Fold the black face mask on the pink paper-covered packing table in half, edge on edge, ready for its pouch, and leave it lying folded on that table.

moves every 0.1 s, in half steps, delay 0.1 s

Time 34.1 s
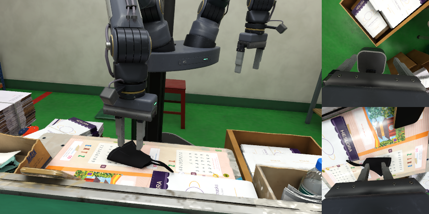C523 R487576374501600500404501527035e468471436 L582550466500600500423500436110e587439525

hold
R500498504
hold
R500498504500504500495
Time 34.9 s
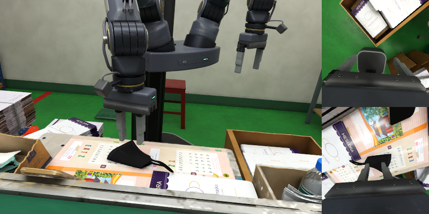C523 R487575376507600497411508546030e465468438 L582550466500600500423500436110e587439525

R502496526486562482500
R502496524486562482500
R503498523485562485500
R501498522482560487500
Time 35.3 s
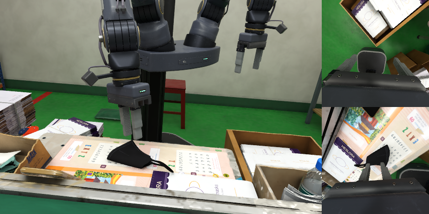C523 R487575381514597481443523579030e463460443 L582550466500600500423500436110e587439525

R498500522481560490500
R496502522480562492500
R498506522478564493500
R497508520478562496500
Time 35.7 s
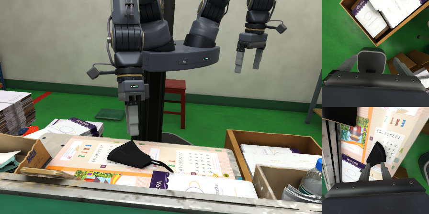C523 R487576385507592462483538591030e475452444 L582550466500600500423500436110e587439525

R493512517478562501500
R490512515479560502500
R490512510481550503500
R491508505487536505500
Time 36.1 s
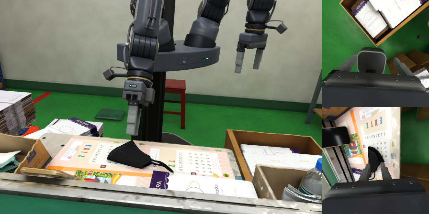C523 R485579388488586450521552583030e503455443 L582550466500600500423500436110e587439525

R495504503493520504500
hold
hold
hold
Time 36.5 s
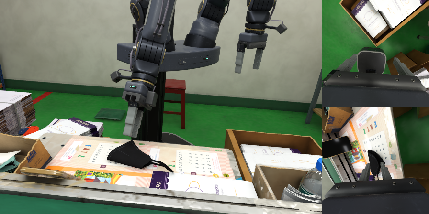C523 R484579388482584448527554579030e510457444 L582550466500600500423500436110e587439525

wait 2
R502500504
hold
R501498502
hold
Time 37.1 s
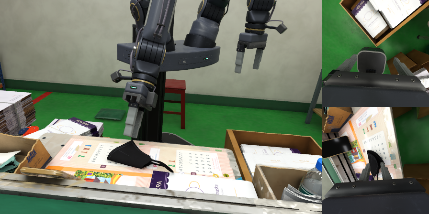C523 R485579388483584449527554580030e510457444 L582550466500600500423500436110e587439525

hold
R505512497
R510524493
R510528490
R508526489500498500500
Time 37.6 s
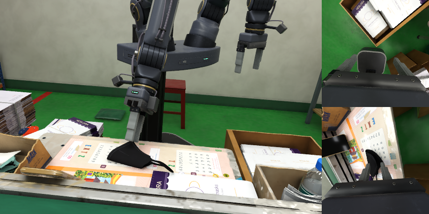C523 R486584387482584449527554580030e512462442 L582550466500600500423500436110e587439525

R502520492
R500516496505500497500
R499512498517500493500
R499510498528500492500
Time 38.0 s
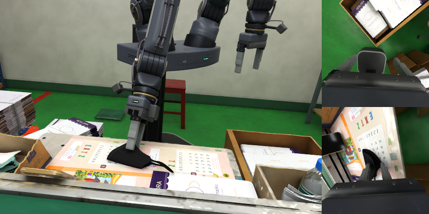C523 R487587385485587453528550582030e509464439 L582550466500600500423500436110e587439525

R499510498535500488500
R497512499536500487500
R497512499535500488500
R498510501535500488500e448524483
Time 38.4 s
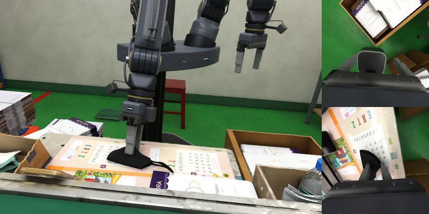C523 R486589384492597476531525592030e497464437 L582550466500600500423500436110e587439525

R499510503531500490500
R499510503527500490500
R500508504517500493500
hold
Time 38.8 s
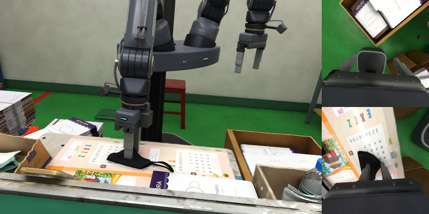C523 R486590384498600495532506595030e490469434 L582550466500600500423500436110e587439525

hold
hold
R498504501501498502508
R496504497501498502516
R495504496
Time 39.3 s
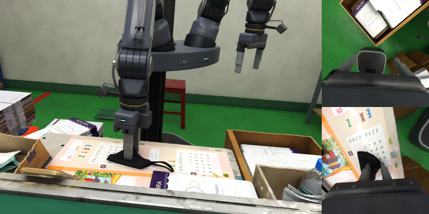C523 R486590384498600496531505595031e490469434 L582550466500600500423500436110e587439525

R496504497502500499500
R498504501
hold
hold
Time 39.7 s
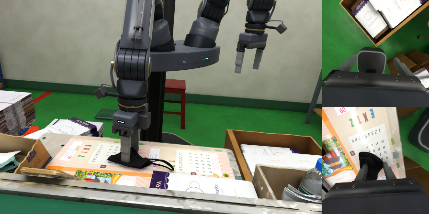C523 R486590382499600496531504595046e489470434 L582550466500600500423500436110e587439525

hold
R499500503487500505500
R499494503473502510500
R500492504465502512500
R500492504464500513500
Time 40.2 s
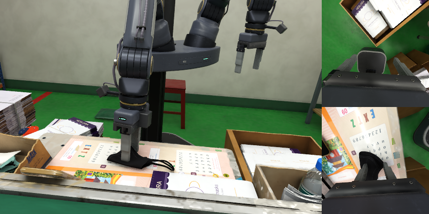C523 R486589382495599485531516594046e494465436 L582550466500600500423500436110e587439525

R501492506462500514500
R501492506464500513500
R500494504477500508500
hold
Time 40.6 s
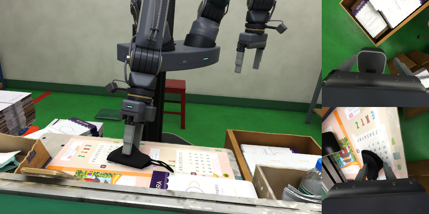C523 R486587383487591461529541586046e504463439 L582550466500600500423500436110e587439525

hold
R502482508
R503462514503500501500
R505448513510500497500
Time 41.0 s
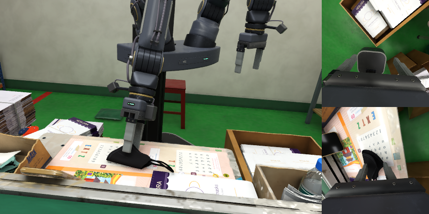C523 R486585384486590460529543586046e505460441 L582550466500600501423500436110e587439525

R503446505520496494500
R498456496520476499500
R494470489516452505490
R492482486518428508500
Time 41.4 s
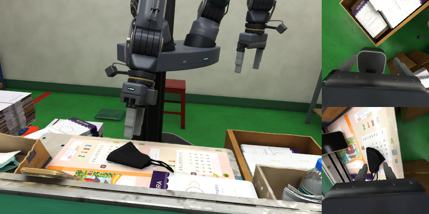C523 R486576384491595470518531593046e494453443 L582550466500600500423500436110e587439525

R492484481519414510500
R488488477519406510500
R488494477521404509500e424536484
R486498478521404509500
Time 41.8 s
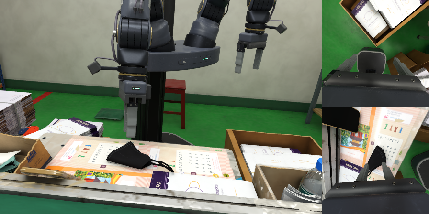C523 R484573379500598481457517589036e478457441 L582550466500600500423500436110e587439525

R486500478521404509500
R488500482519410510500
R491500487516424509500
R494500494509454504500
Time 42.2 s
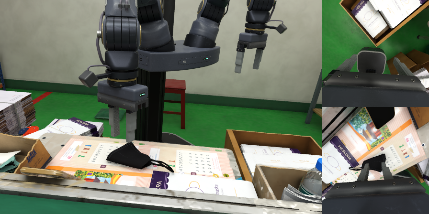C523 R481573375500600497410502544036e472466437 L582550466500600500423500436110e587439525

hold
hold
hold
R498516501500498500500
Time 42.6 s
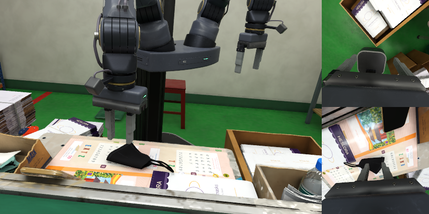C523 R481574374500600499405500532036e472467437 L582550466500600500423500436110e587439525

R495536498501496502500
R494550501
R495548503500498500500
R497542504
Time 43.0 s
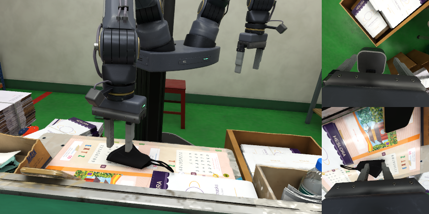C523 R480582374499600500405499530036e472474434 L582550466500600500423500436110e587439525

R499532503
R500526504
R499520503
R502516504
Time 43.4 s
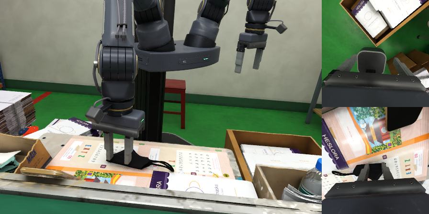C523 R480589374500600500404500529036e472478432 L582550466500600500423500436110e587439525

R501512502
R500514504
hold
R500502504
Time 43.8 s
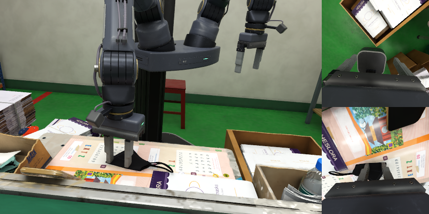C523 R480590374499600500404500529036e472479432 L582550466500600500423500436110e587439524

R502488504
R502470499
R506458494
R522466490
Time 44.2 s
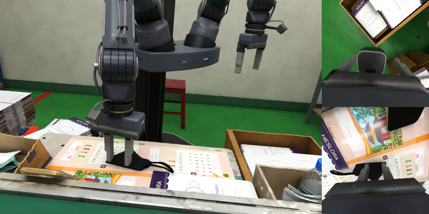C523 R480586373499600500404499529036e472476433 L582550466500600501423500436110e587439525

R536488490
R530512493
R515528499
R505532504
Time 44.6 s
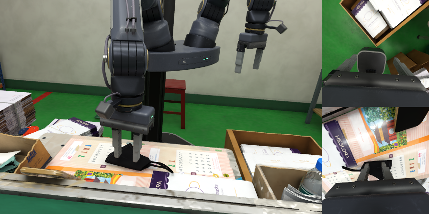C523 R486586371499600500404499529036e476479432 L582550466500600500423500436110e587439525

R502524504
R502518504
R500514504
R500512504500498500500
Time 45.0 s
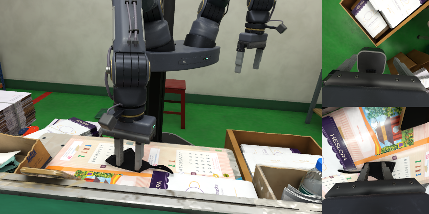C523 R486590371499600500404499529036e476481431 L582550466500600500423500436110e587439525

R499506507500494500500
R500506513502484499500
R499504519502476499500e483500502
R499504523500472500500
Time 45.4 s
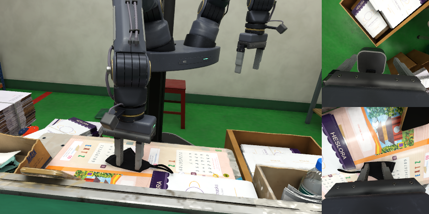C523 R486590372499600500402499522036e475480431 L582550466500600500423500436110e587439525

R500504521500474500500
R501504515502484499500
R500504509502494499500
hold
